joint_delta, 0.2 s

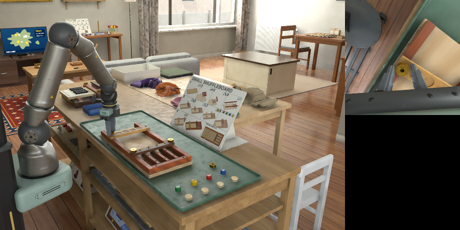R joints 44 18 48 129 -20 41 -93, 414 -2 82, 0 0 -100, 93 36 0, 33. Torso joints 407. Base. Camera -559 -1156 693, 73 59 -34, 63 -78 0

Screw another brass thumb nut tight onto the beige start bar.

R550523562500456510289500 B500500500
